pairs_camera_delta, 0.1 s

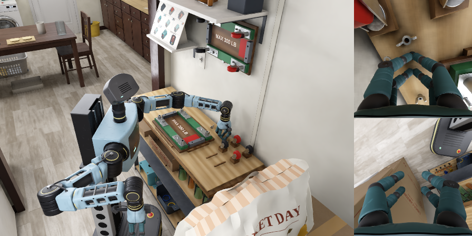R -151 429 1083, 0 82 57, -5 -56 82, 33, tips 19 -25 131, 19 25 131, -19 25 131, -19 -25 131. L 294 120 1773, -1 82 57, -97 14 -22, 0, tips 19 5 131, 19 -8 132, -19 -6 131, -19 6 130. Base. Camera 1129, 1 -82 -57

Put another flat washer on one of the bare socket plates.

R: position x=+0 y=+0 z=+0 thumb thumb_x=+0 thumb_y=-1 thumb_z=+0 index index_x=+0 index_y=+0 index_z=+0 middle middle_x=+0 middle_y=+0 middle_z=+0 ring ring_x=+0 ring_y=+0 ring_z=+0 | L: position x=-14 y=-33 z=-24 rotation rx=+0.0 ry=+1.6 rz=+1.2 thumb thumb_x=+0 thumb_y=-7 thumb_z=-3 index index_x=+0 index_y=+11 index_z=-5 middle middle_x=+0 middle_y=+7 middle_z=-3 ring ring_x=+0 ring_y=-7 ring_z=-3 | base forward=+0 left=+0 turn_left=+0.0
